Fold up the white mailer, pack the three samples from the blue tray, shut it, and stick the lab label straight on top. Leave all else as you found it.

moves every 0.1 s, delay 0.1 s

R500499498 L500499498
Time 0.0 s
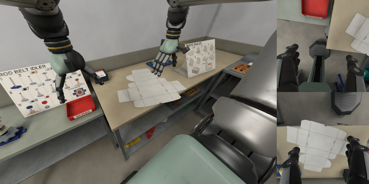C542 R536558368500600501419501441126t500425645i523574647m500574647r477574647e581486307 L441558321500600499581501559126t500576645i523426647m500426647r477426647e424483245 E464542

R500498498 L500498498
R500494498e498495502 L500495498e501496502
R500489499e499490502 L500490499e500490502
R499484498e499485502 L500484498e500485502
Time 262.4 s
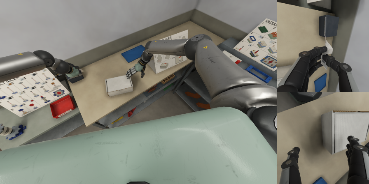C562 R493667382459591488413458476126t500424645i523575647m500574647r477574647e560562335 L384638367472580554462440570000t500507643i523502644m500494647r477498644e365546273 E489562

L553497493503505501500e515498521
L555498493503504501500
L555497493503504502500
L553499492503504502500
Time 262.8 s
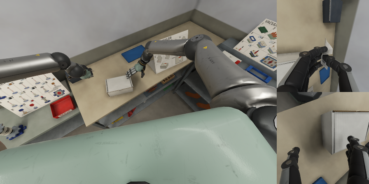C562 R493667382460591488413458476126t500424645i523575647m500574647r477574647e560562335 L404637365475577559467436570000t500507643i523503644m500494647r477499644e370546280 E489562

L554498492504504501500
L552499492504504501500e531506530
L552501492504504502500e537508532
L553505493504504502500e542512531
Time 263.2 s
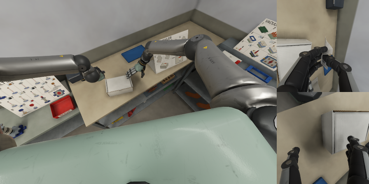C562 R492666382459591488413458476126t500424645i523575647m500574647r477574647e560562335 L427636362477573564473432568000t500507643i523503644m500494647r477499644e381548292 E489562

L553510494504504502500e546516529
L551515495504504502500e547519526
L550516496505504502500
L543515496505504502500t500492497m500512495
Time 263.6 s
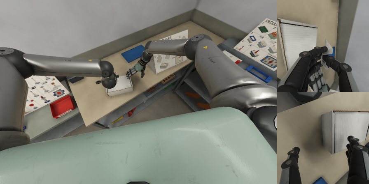C562 R492667382459591488413458476126t500424645i523575647m500574647r477574647e559562335 L450640360479568570480427565000t500507643i523503644m500494647r477499644e400555305 E489562

L525508496
hold
L499499498
Li500501500m500513494r500501500
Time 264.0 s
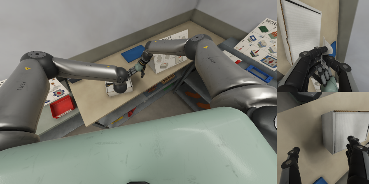C562 R492667382459591488413458476126t500424645i523575647m500574647r477574647e559562335 L461644359480565574483424562000t500507644i523503644m500494647r477499644e411561309 E489562

hold
hold
hold
hold
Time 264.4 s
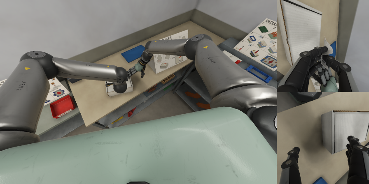C562 R492667382459591488413458476126t500424645i523575647m500574647r477574647e559562335 L461644360480565574483424562000t500507644i523504644m500494647r477500644e411561309 E489562

L499499498
L498499497
hold
hold
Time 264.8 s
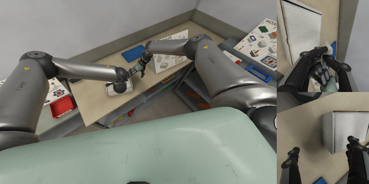C562 R492667382459591488413458476126t500424645i523575647m500574647r477574647e559562335 L461644359481565574483424562000t500507644i523504644m500494647r477500644e411561309 E489562

hold
L500514500501500501500m500514494
L499528501
L498528499500500500500
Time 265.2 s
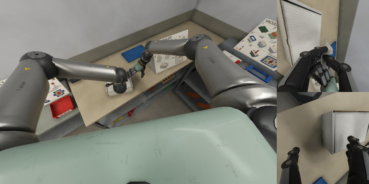C562 R492667382459591488413458476126t500424645i523575647m500574647r477574647e559562335 L461649360480564574484423562000t500507644i523504644m500494648r477500644e412564308 E489562

L499522497499500500500
L501516494498500499500
L502515491496500498500
L501513492491500497500
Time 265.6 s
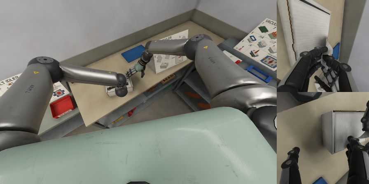C562 R492667382459591488413458476126t500424645i523575647m500574647r477574647e559562335 L461659359480566573483425564000t500507644i523504644m500494648r477500644e412566308 E489562

L501510494486500497500
L501507497484500496500
L501506499482500495500e493488501
L500503501482501494500t500492497m500515493
